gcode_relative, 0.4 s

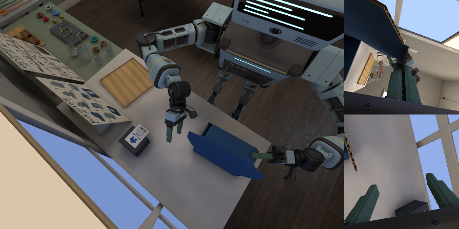R 610 -161 205, 64 25 -73, 77 -13 62, 80. L 532 167 240, 41 -91 -6, 12 -1 99, 2. Base. Camera 789 -59 915, -34 -21 -92, -50 87 -1

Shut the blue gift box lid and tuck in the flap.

T2 G91 G1 X5.2 Y-0.6 Z-21.5 A-2.6 B-34.2 C1.1 S0.0
